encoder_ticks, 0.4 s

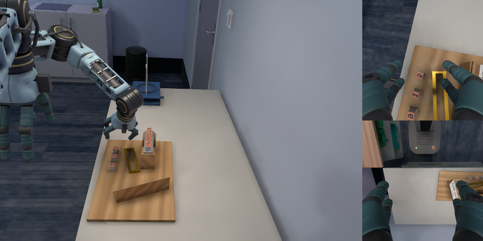R joints 116 26 -78 119 123 -98 8, 283 -32 402, 0 0 -100, 0 100 0, 112, tips 19 -66 131, 19 66 131, -19 66 131, -19 -66 131. L joints 83 63 -109 100 69 -95 -130, 402 418 103, -22 47 -86, 97 19 -15, 68, tips 19 42 131, 19 -42 131, -19 -42 131, -19 42 131. Torso joints 759. Camera 508 -535 746, 11 85 -52, 99 -8 8
3372,2348,1162,3407,3443,935,2139,112,19,-66,131,19,66,131,-19,66,131,-19,-66,131,2991,2763,813,3184,2832,972,570,68,19,42,131,19,-42,131,-19,-42,131,-19,42,131,759

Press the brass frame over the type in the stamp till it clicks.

3373,2348,1163,3407,3444,934,2140,112,19,-66,131,19,66,131,-19,66,131,-19,-66,131,2945,2718,797,3118,2844,1013,586,68,19,41,131,19,-41,131,-19,-42,131,-19,42,131,758
